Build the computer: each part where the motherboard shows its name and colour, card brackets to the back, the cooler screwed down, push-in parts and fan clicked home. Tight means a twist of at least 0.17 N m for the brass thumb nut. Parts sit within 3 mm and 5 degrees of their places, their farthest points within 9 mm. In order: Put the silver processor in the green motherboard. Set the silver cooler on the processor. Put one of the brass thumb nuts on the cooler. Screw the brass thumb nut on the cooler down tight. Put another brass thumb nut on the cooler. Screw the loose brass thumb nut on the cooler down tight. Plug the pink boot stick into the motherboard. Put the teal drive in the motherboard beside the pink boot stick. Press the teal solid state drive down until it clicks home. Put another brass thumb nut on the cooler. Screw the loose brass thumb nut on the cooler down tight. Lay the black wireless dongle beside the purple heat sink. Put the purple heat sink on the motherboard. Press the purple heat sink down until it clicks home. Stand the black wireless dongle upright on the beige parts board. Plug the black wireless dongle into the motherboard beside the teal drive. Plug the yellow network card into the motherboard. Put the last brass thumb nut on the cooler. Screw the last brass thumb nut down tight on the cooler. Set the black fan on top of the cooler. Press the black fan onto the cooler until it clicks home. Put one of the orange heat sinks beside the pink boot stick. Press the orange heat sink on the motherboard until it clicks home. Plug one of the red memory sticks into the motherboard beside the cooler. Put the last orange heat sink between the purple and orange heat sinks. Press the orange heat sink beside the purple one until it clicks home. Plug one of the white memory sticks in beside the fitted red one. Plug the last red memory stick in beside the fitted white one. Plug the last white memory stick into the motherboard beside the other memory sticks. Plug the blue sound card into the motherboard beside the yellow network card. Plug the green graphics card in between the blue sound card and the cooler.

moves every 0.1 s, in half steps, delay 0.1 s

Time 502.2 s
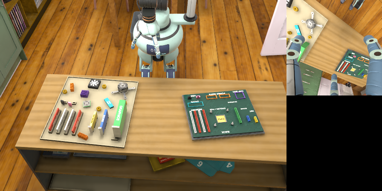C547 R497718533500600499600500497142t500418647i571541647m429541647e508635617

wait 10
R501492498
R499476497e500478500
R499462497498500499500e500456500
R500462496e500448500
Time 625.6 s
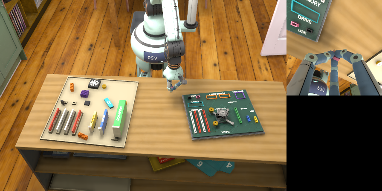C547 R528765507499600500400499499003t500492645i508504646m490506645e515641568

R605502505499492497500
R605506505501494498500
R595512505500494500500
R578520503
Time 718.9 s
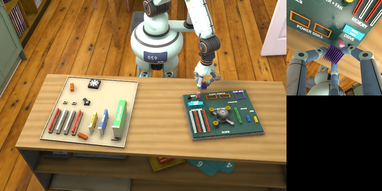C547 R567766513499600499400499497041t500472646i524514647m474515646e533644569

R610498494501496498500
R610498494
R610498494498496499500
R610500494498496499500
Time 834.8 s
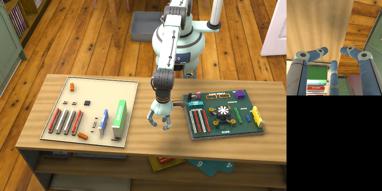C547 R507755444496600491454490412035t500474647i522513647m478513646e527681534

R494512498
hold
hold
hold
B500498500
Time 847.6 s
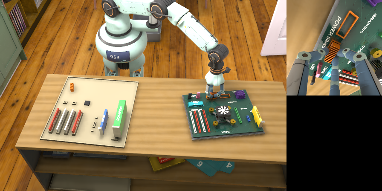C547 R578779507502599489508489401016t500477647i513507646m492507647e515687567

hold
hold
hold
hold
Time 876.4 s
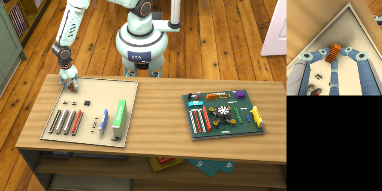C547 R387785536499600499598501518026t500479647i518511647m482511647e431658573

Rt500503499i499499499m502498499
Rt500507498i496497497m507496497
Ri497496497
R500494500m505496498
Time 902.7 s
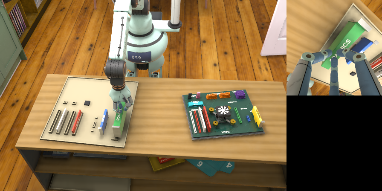C547 R460760472500600499400500504013t500485646i513508647m487507647e473661550

R392496500499504502500
R392496502499506502500
R392498502
R394498501500504500500
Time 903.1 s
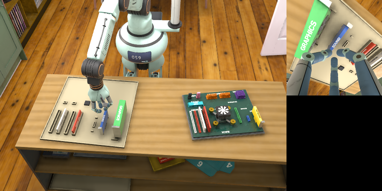C547 R436759472500600499400500508013t500485646i513508647m487507647e462664550

R394502501500506500500
R397510500
R406526499499504502500
R420542501499504502500
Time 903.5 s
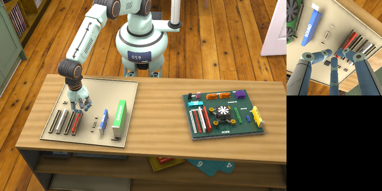C547 R413760473500600499401500511013t500485646i513508647m487507647e450673549

R445554502500504500500
R468558500
R486546499
R496530500
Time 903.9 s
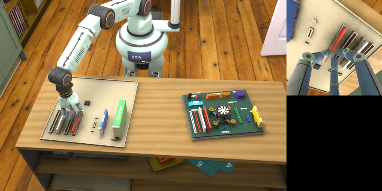C547 R402772473501600499401501513013t500485646i513508647m487507647e442684547

R500514500
hold
R500500500
hold
Rt500495500i504502500m496503500
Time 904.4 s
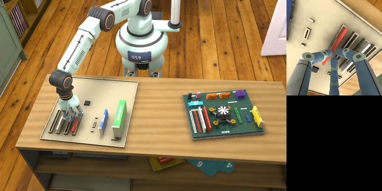C547 R402774473500600499401500513013t500485646i513508647m487507647e442687546

R500506500
R502512501501500503500i504502500m496502500
R501522503
R500526500
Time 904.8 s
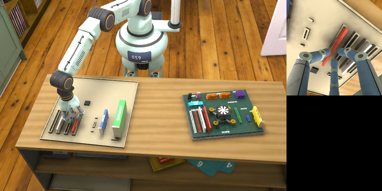C547 R402776473499600499401499513022t500481646i516510646m483510647e442687546

R499524502500502500500
R500516500
hold
hold
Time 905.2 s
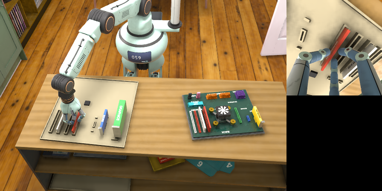C547 R402781473499600500401499514023t500481646i517510647m483510647e442689546

R500500500
hold
Rt500504500i496497500m504498500
hold
Rt500504500m504498500
Rt500504500i495498500m505497500
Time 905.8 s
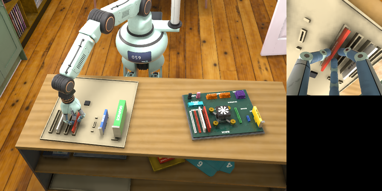C547 R402781473499600500401499514018t500483646i515508647m485509647e442689546

Rt500504500i495498500
Rt500504500i495498500m505497500
Rt500499500i497498500m505497500
Ri500499499m506496499
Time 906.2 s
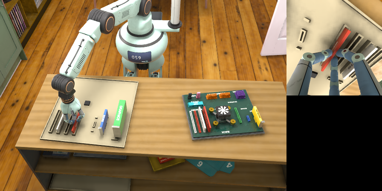C547 R402781473499600499401499514010t500486647i511507647m489507647e442689546

Rm506496499
Rt500509496i489493494m511493493
Rt500526485i470482476m529483474
Rt500539470i459476453m540476450
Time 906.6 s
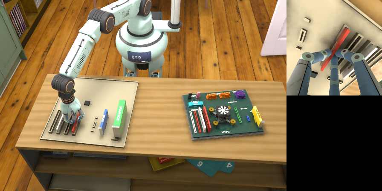C547 R402781473499600500401499514006t500485647i509505646m494505647e442689546

R500498500t500541465i459476446m541475443
R498488499t500540466m540476444
R498476499m540475445
R500454500i460476448
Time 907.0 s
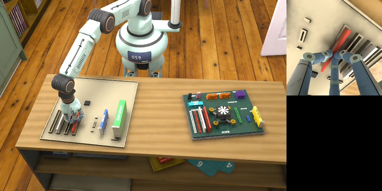C547 R402780473499600500401499514000t500488645i505504644m496504645e442689546

R504432501
R515412500
R530404499500498500500
R550418498500496500500
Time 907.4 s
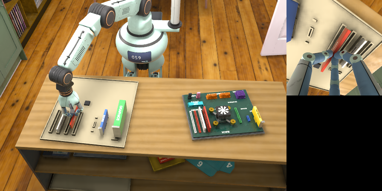C547 R403766473499600499401499514000t500488645i505504644m496504645e444681548

R570434497500496500500
R591462499503496499500
R603482500503496499500
R608498498500496500500
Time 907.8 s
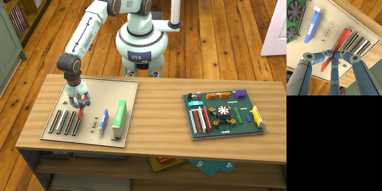C547 R418752473499600499401499511000t500488645i505504644m496504645e452668550

R613504497500494500500
R610508498501494498500
R612508499501496498500
R610506498500496500500
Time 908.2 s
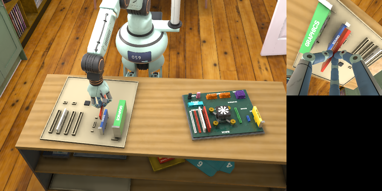C547 R442752472499600499400499507000t500488645i505504644m496504645e464661552

R610508498500496500500
R610508498499496497500
R612508499501494498500
R608506498501494498500
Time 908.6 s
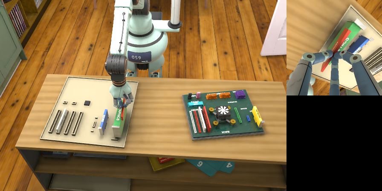C547 R467754472499600499400499505000t500488645i505504644m496504645e476658552

R608508498501496498500
R613508497500496500500
R611508497498494499500
R608508498499494497500
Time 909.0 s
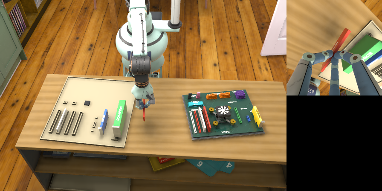C547 R491756471499600500400499501000t500488645i505504644m496504645e487659551

R608508498501496498500
R610508498500496500500
R610508498500496500500
R613508497499494497500
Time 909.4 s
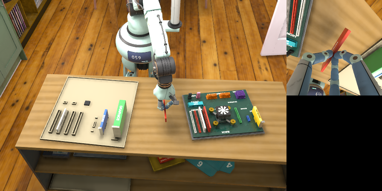C547 R515758470499600499400499497000t500488645i505504644m496504645e498663550

R611510497499494497500
R608520498500496500500
R601530499500496500500
R578542499
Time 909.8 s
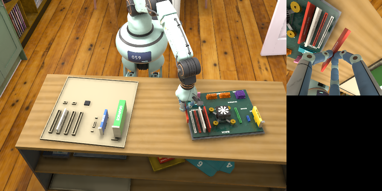C547 R539760470500600499400500493000t500488645i505504644m496504645e511671547

R554548500
R529542498499498497500
R511528500
R500514500
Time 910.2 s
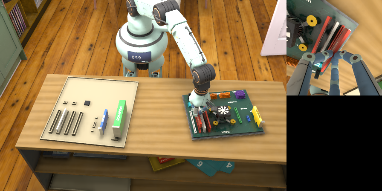C547 R552769469500600499400500492000t500488645i505504644m496504645e518681545

R498504499500500500500
hold
hold
R500506500499500502500
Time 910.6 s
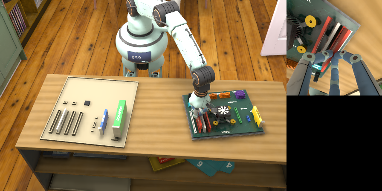C547 R552771469500600499400500491000t500488645i505504644m496504645e518682545

R502514501
R502520501500502504500
R500518500
R500518500
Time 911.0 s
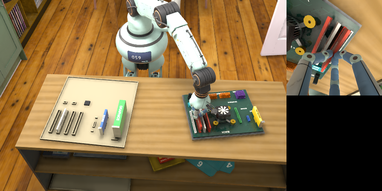C547 R553774469499600499400499492000t500488645i505504644m496504645e519684545

R500516500499500502500
R500520500t500538468
R502528501
R502534501i460475448
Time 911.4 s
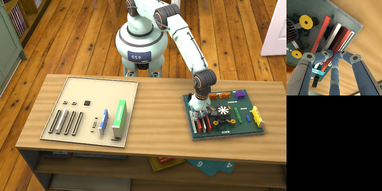C547 R553777469497600499400497492000t500488645i505505644m496504645e519686544

R500540500
R500544500
R500548500
R500548500
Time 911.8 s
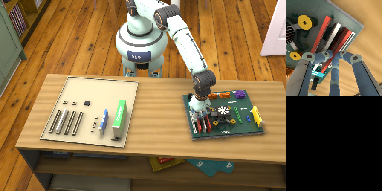C547 R553778469498600498400498492000t500490644i505505644m496505645e520687544

R500546500t500536470
R500534500
R500522500
R500510500
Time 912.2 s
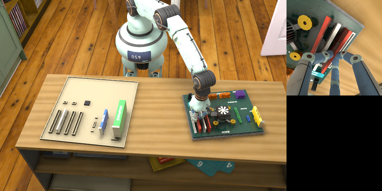C547 R553778469498600498400498492000t500490643i505506644m496506645e520687544

R500502500
R500500500
hold
hold
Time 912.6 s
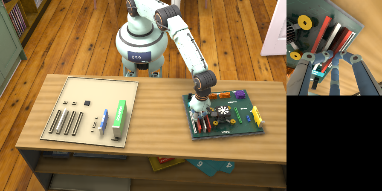C547 R553778469497600499400497492000t500489644i505505644m496505645e520687544

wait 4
R497500501t500521487i475484478m526483477
R496496500t500501500i499500500m501500500
R497492501t500498500i501501500m499501500
R497484501
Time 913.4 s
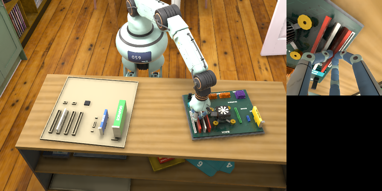C547 R552778469497600499400497492002t500488645i505506645m495506646e519686544

R497474501
R496468500t500502499
R483460500t500501500i502501500m496502499
R465452501t500500501i504501501m495501500
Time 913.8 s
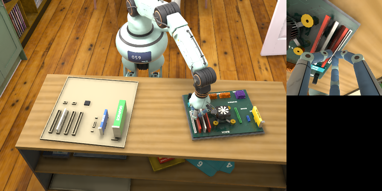C547 R552772469497600499400497492005t500487644i507506645m493506646e519683545

R437452503500502500500t500499502i505501502m495501501
R412464504500504500500t500498502m496500501
R398478503500504500500
R393488503502504501500
